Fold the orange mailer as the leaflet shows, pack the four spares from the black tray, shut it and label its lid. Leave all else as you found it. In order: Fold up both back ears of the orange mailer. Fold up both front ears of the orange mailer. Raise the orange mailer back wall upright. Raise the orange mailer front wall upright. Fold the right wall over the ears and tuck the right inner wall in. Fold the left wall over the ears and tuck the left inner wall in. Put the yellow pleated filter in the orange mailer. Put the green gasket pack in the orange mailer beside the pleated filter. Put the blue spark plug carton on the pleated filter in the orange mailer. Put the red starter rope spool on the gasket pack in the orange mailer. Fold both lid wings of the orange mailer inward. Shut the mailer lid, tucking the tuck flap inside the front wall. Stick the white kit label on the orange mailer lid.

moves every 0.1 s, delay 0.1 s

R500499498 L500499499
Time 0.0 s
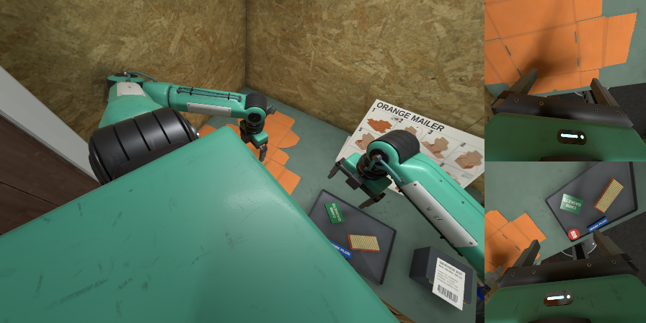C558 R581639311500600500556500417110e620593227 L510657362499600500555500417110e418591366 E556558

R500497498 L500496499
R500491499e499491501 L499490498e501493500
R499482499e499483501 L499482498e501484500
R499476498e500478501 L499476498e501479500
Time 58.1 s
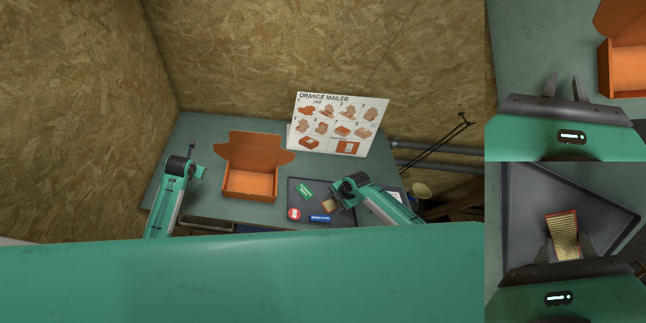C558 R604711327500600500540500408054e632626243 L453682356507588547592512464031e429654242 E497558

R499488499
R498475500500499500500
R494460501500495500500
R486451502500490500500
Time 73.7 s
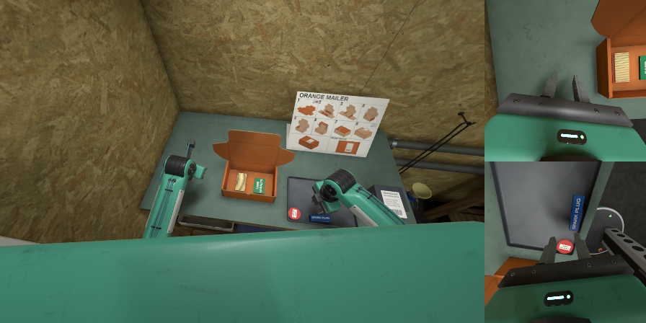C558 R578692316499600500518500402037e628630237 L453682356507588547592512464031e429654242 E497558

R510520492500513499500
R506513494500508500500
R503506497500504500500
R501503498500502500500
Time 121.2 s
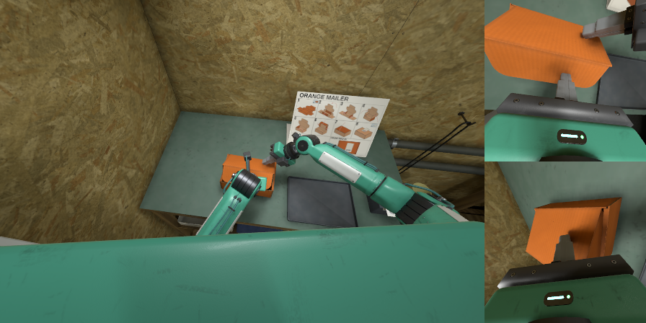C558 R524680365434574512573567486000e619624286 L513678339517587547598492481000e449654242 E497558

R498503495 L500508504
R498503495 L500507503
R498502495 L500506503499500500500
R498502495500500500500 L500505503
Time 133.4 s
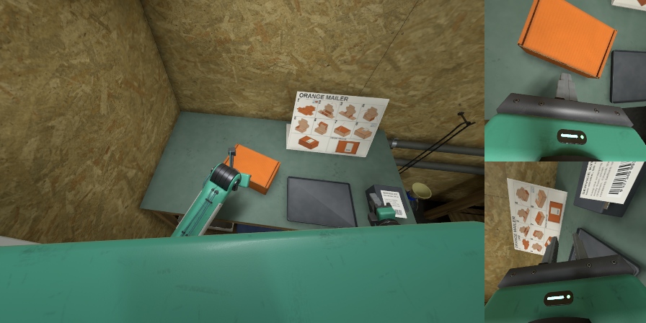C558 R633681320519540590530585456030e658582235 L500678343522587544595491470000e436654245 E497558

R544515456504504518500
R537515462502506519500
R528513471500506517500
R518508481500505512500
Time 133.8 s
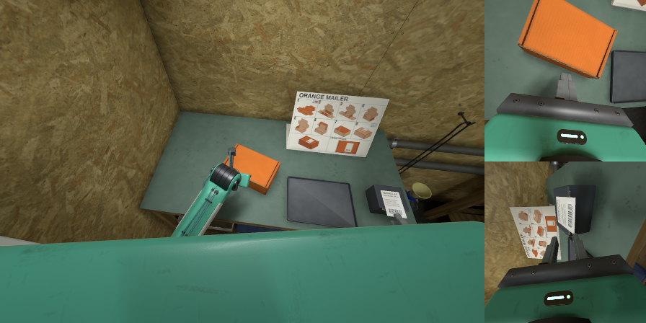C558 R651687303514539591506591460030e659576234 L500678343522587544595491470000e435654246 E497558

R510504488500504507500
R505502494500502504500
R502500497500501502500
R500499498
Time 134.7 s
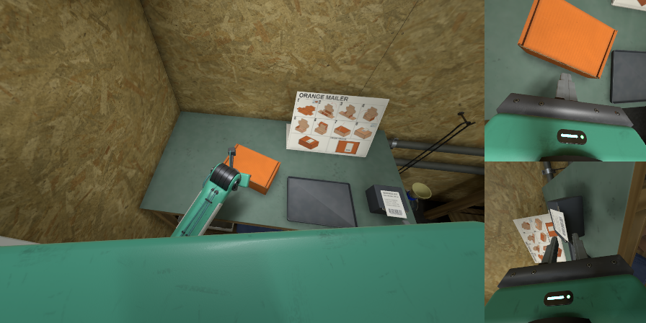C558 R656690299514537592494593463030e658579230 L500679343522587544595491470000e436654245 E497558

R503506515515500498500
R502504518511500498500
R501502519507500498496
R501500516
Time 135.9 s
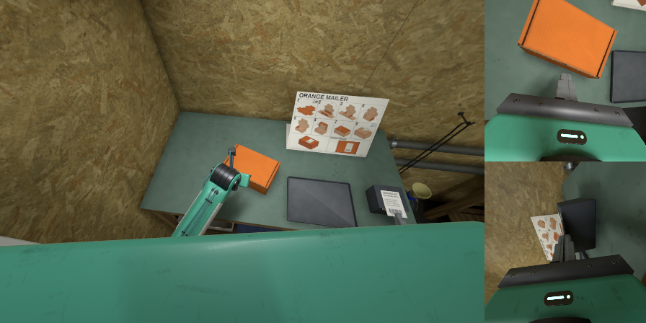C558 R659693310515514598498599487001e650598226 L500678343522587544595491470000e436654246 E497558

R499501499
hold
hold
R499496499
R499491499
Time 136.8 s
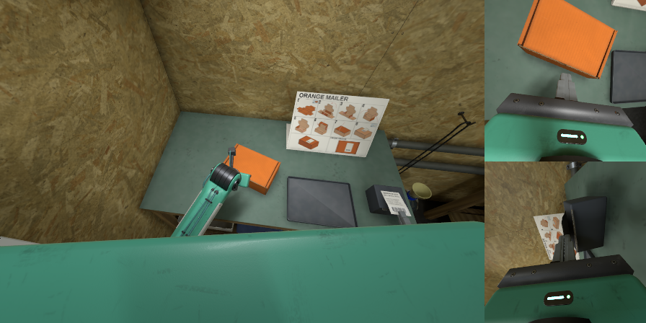C558 R658687310515514598498599486000e653591226 L500678343522587544595491470000e436654245 E497558

R458481512500503500500e502495503
R452485515501503500500e498506500
R448489516501503500500e494516496
R446490517501503500500
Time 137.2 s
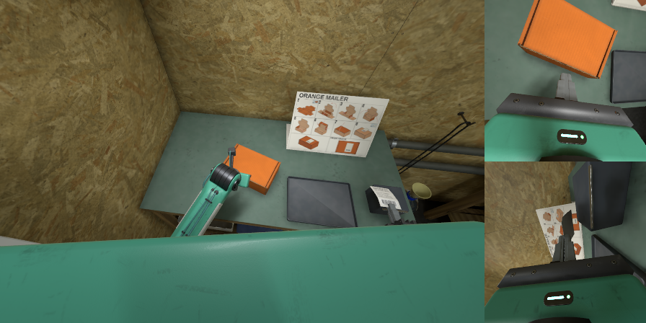C558 R642679316519514597497599486000e655588227 L500679343522587544595491470000e436654245 E497558

R445493517500503500500
R443495518500503500500
R441497518500504500500
R441498518500504500500e471546498
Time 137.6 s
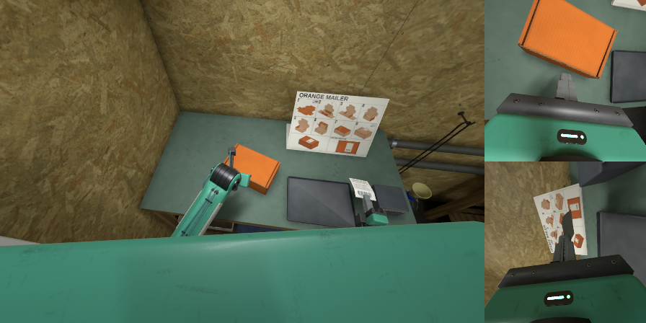C558 R619676324525514596496599486000e649601224 L500678343522587544595491470000e436654245 E497558

R441499518501503500500e467546503
R441499519501503500500e463546505
R441499518500503500500e459545507
R441498518500503500500e455544510
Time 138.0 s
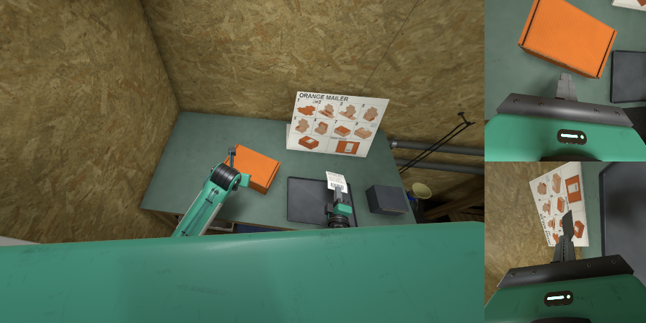C558 R594676332531514594495599487000e634622224 L500678343522587544595491470000e436654245 E497558

R442499518500504500500e452541513
R441499518500504500500e449538516
R443499517500503500500 L500499503499501501500
R444500517500503500500 L501500510498502502510
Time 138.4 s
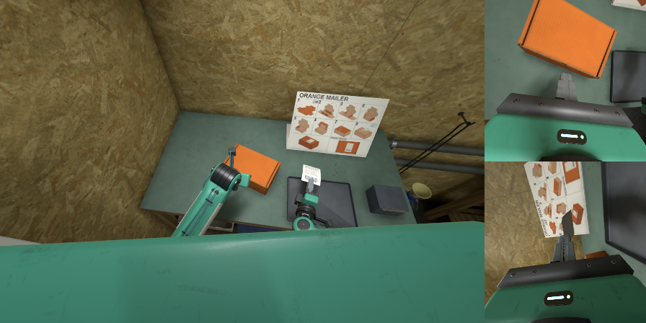C558 R569676341536514592495599487000e613640230 L500678343522587544595491470000e436654245 E497558

R446501516500503500500 L504501526496503503509
R447501516500503500500e449519522 L505502540493505505511
R450502516500503500500e451515523 L506502546492507506500
R452503516500503500500e451511522 L507502546492507506507
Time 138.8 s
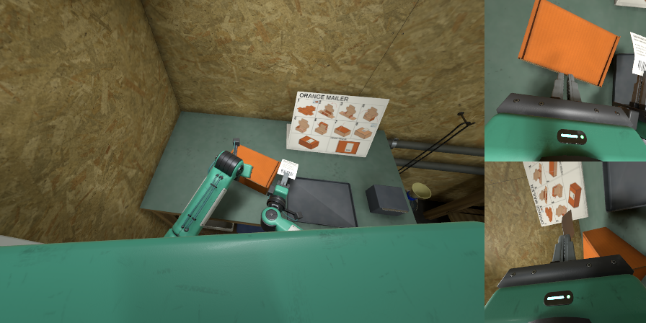C558 R545677349541514590494599487000e590651238 L502679354519591537594494466014e441652260 E497558

R452503514500503500500e451508521 L507501545492506506500
R453502513500503500500e452505522 L506500544492506506505
R458503511500503500500e456502521 L505500540493506506500
R464502510500502500500 L505499535494505505500
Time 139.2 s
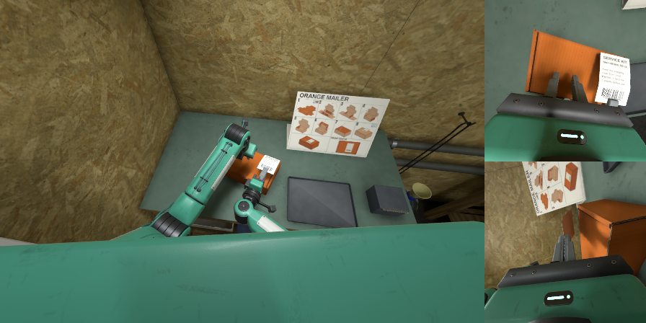C558 R524678355546514588494599488000e569655247 L505681374513596524590498457026e448642283 E497558

R474502507500501500500 L504499525496503503500
R483501504 L503499516497502502500
R491500501 L501499507
R496499500 L500498503500501501503
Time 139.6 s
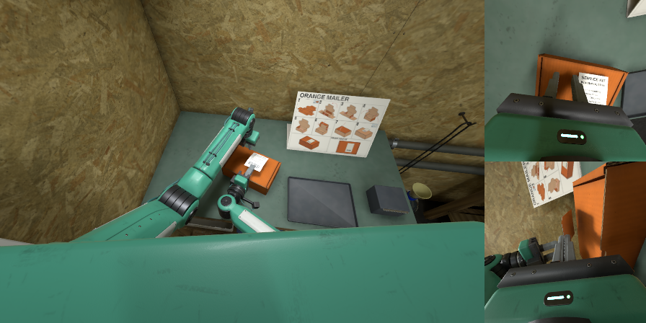C558 R512680359548514587494599488000e556654252 L507681386509598515588499452026e455631297 E497558

R498499500500501501500
hold
R500499499500500500500
L500500499500500500503
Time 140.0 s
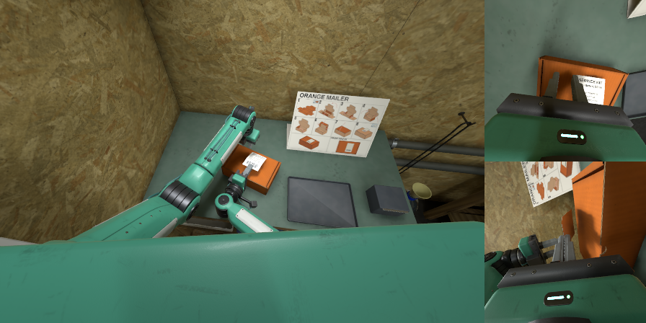C558 R511679360548514586493599488000e555654253 L507681387508598515587500451026e455630299 E497558

hold
hold
hold
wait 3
R501500499
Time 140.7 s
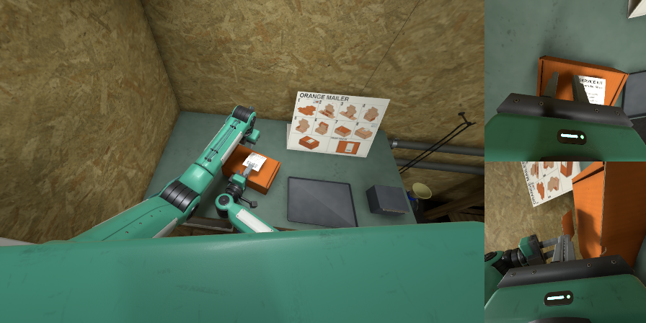C558 R511680359548514587493599488000e555654253 L507681387508599515587500451029e455630299 E497558

hold
R500499499
hold
R500500500 L501499498
R500505501 L507499494
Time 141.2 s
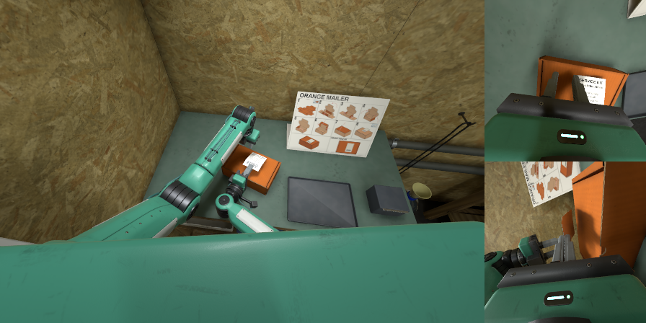C558 R511680359548514587493599488000e555654253 L507681387508599515587500451029e455630299 E497558

R501510502 L516500489
R500514501 L523503485
R499515498 L527506482
R498513497 L525512484e507499499
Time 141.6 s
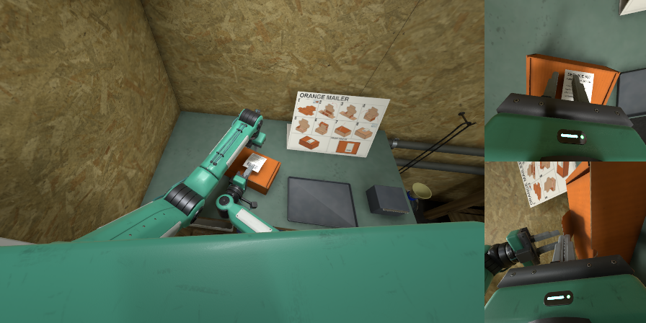C558 R511685360548514586493599488000e554654254 L515682382508599515587500451029e458631297 E497558

R499510497 L521516487e503497502
R499506498 L511518492
R499503499 L506517496
L502514498
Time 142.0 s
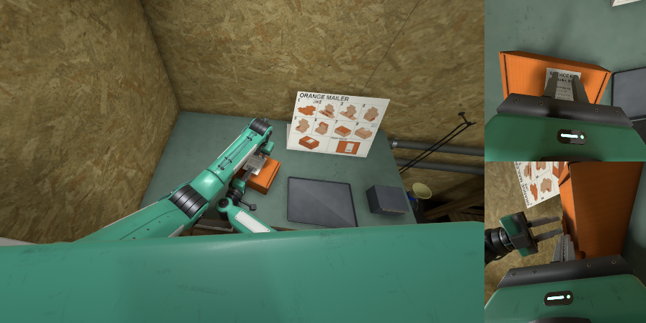C558 R511689360548514587493599488000e553654254 L522690378508599515587500451029e461631296 E497558

L501509498e498497504
L500505498
hold
L499502499
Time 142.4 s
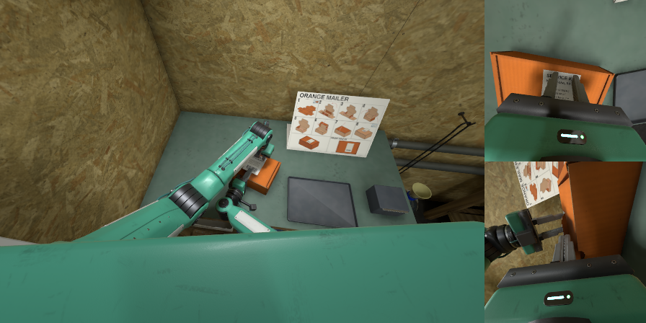C558 R511689360548514587493599488000e553654255 L523693378508598515587500451029e461630297 E497558

hold
R500499498500501500510
R499497498500501500509
R499496498
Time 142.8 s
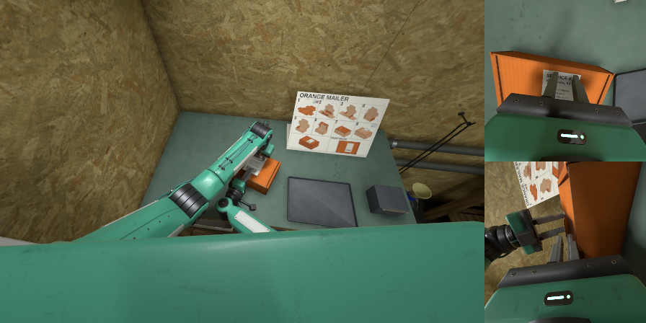C558 R511689360549514586493599488010e552653255 L523693378508598515587500451029e461630297 E497558

hold
R499499498
R495499490e500500498
R490500480e498500493
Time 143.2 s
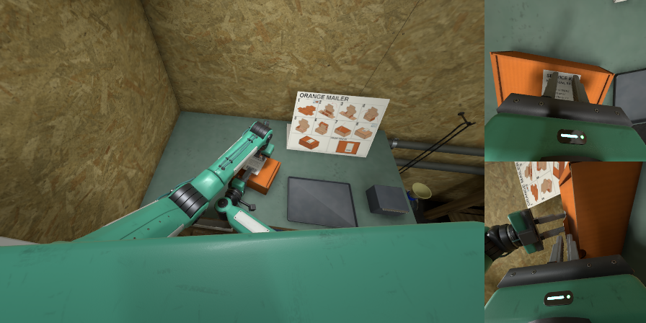C558 R510688359549514586493599488008e552654254 L523693378508598515587500451029e461630297 E497558

R488506476499500500500
R488513479499500501500
R494517490498500501500
R499521499 L498502498
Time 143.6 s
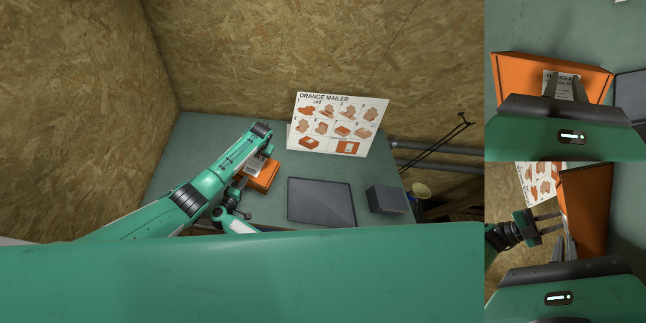C558 R506691351549514586493599488004e550654251 L523693378508598515587500451029e461630297 E497558

R502518501497500502500 L494502492
R501517501 L490503484
R501515500 L486503480
L485503477
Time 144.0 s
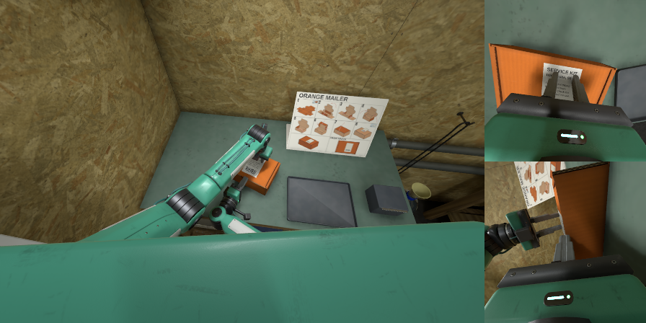C557 R506693352549513586493599489000e548653253 L520693375509598516587500451029e458633295 E497558

R502515501495499502500 L486503477
L487503478
L487503479
L487503477
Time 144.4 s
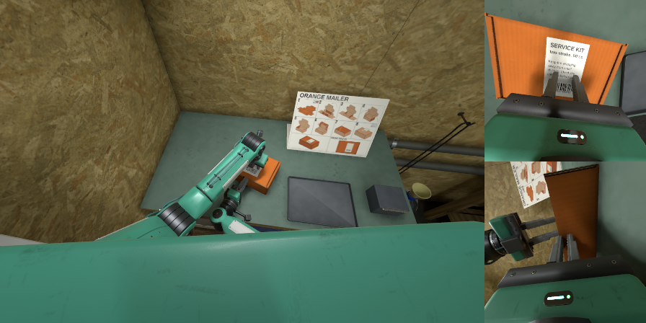C558 R506696351549515586493599486010e549653252 L515693365509598516587500451029e451640287 E497558

R502500501 L488503477
L490503480
L493503486
L495503491
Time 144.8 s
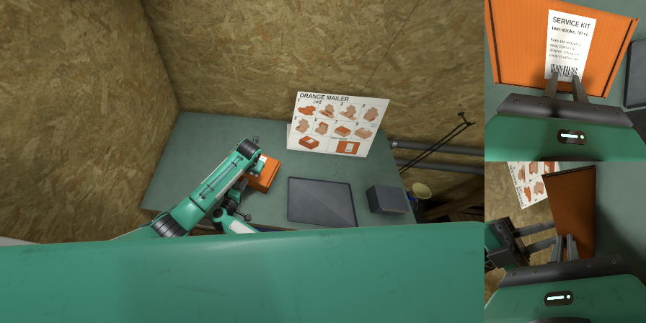C558 R506696351548517586492599485008e549654251 L511694357509598516587500451029e446644280 E497558

R501499501500500500500
hold
hold
R498497495 L499494497
R496495488500500500511 L498484498500500500507
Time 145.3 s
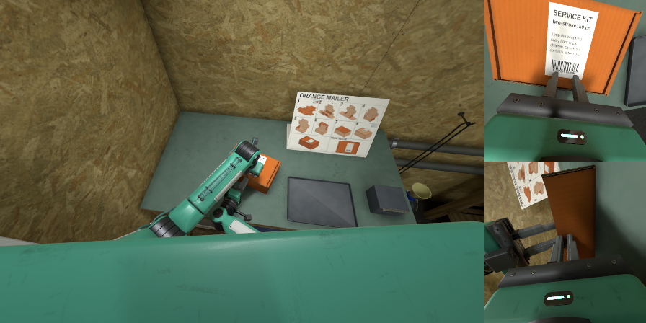C558 R506696351548517586492598485008e549654251 L510694356509598516587500451029e444645278 E497558

R501490477e510503485 L492470501504500498500
R509484470500500500525 L484462503508500495515
R516481467 L476459504511500494500
R519480468501500500510 L473461505513500493503
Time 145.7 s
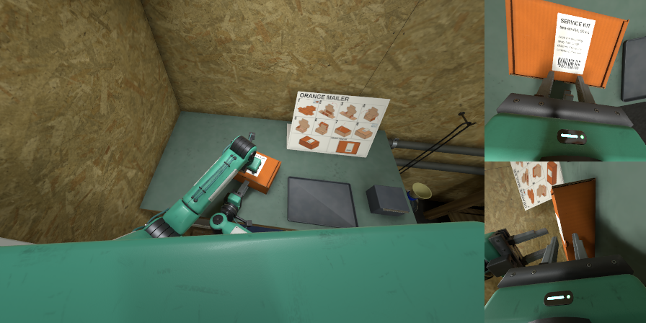C558 R507692342548518586491598484034e553654244 L507683356512597521587500451047e440646276 E497558

R519482472 L479472505510500494500
R516484476500500500505e521499481 L488484503506500497500
R512488482e516499488 L496493502503500499500
R509492488
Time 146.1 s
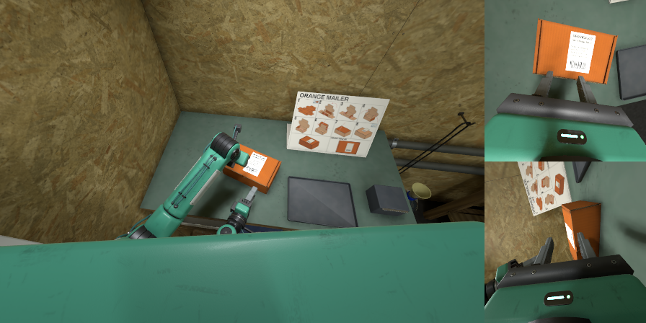C558 R515685331548518586491598484049e564655233 L498670359520592535587500451050e430648273 E497558

R505496493501501499500
R502498496 L500499498
hold
hold
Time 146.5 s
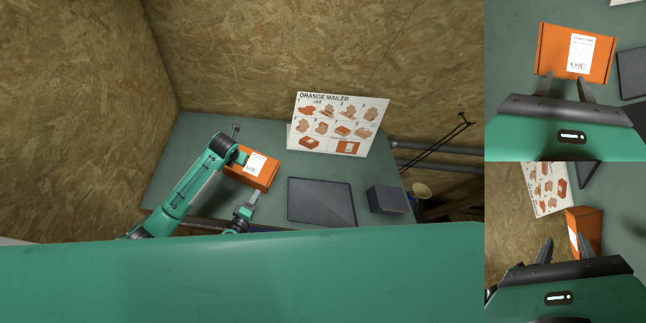C558 R517682327549517586492598485049e566654230 L498670359520591535587500451050e429648273 E497558

hold
hold
hold
hold
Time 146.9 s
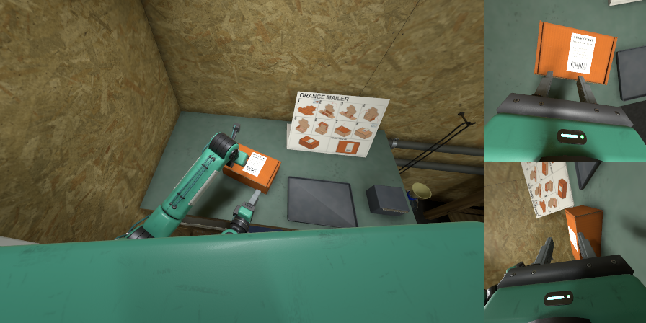C558 R517682327549517586492598485049e566654230 L498670359520591535587500451050e429648272 E497558

R500499499
hold
hold
hold
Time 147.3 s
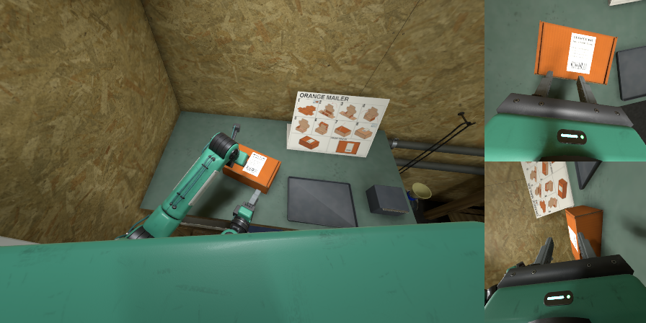C558 R517682327549517586492599485049e566654230 L498670359520591535587500451050e429648272 E497558

done
